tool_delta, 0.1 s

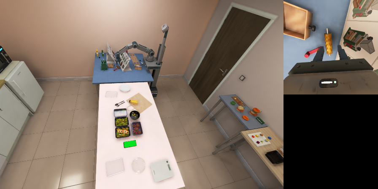R -298 1347 2080, 0 100 2, 79 -1 62, 46. Base. Camera 1430, 9 72 69, 99 -13 0

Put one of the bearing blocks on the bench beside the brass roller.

R494521448499499495500 B500500500
